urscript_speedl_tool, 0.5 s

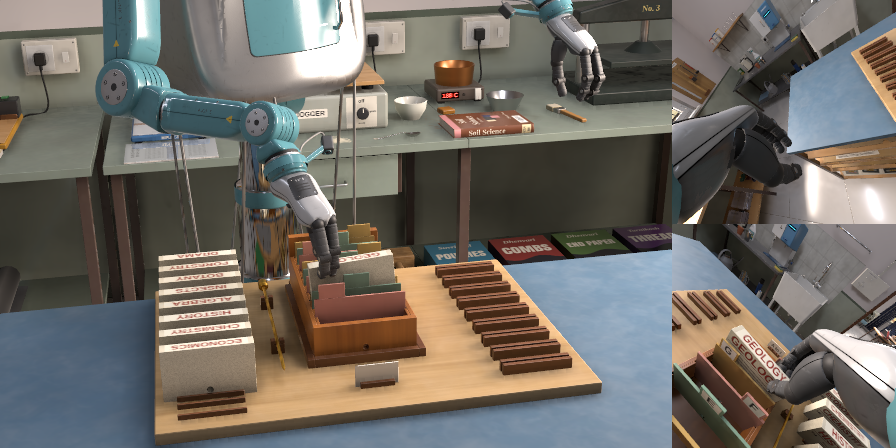R -31 553 1286, 13 99 0, 36 -5 -93, 13, tips 19 34 124, 19 63 125, 4 60 125. L 423 409 1728, 0 100 0, -63 0 78, 29, tips 15 -25 124, 21 -69 125, 4 -69 125. Base. Camera 690, -1 36 93, 100 3 0

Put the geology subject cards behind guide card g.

speedl(in_tool([0.008, 0.000, 0.034, 0.02, -0.12, -0.02]), a=5) # right
rq_move(254) # right
set_thumb([0.000, 0.000, 0.000]) # right
set_index([0.000, 0.000, 0.000]) # right
set_middle([0.000, 0.000, 0.000]) # right
speedl(in_tool([0.000, 0.000, 0.000, 0.00, 0.00, 0.00]), a=5) # left
rq_move(177) # left
set_thumb([0.000, 0.000, 0.000]) # left
set_index([0.000, 0.000, 0.000]) # left
set_middle([0.000, 0.000, 0.000]) # left
set_base([0.000, 0.000, 0.000])
